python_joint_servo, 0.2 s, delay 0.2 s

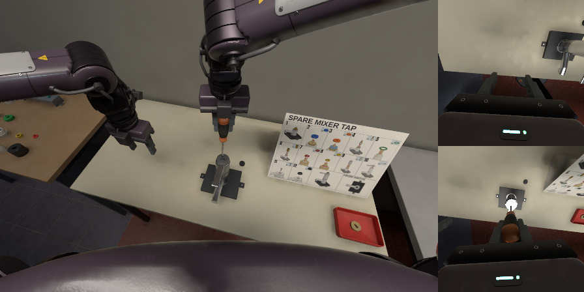R joints 141 7 -128 103 -49 43 7, 446 -12 373, 0 0 -100, -2 -100 0, 29. L joints 120 52 -123 114 -75 12 -46, 442 247 272, 0 0 -100, -25 -97 0, 60. Torso joints 855. Base. Head 0 55. Camera 129 1 735, 57 0 -82, 0 -100 0
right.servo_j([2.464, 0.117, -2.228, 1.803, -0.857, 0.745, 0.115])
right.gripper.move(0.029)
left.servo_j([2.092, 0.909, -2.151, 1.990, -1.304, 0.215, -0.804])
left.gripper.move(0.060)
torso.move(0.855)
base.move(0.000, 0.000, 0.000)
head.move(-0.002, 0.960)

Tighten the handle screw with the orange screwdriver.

right.servo_j([2.523, 0.081, -2.296, 1.823, -0.741, 0.774, -0.780])
right.gripper.move(0.000)
left.servo_j([2.090, 0.908, -2.151, 1.988, -1.302, 0.213, -0.803])
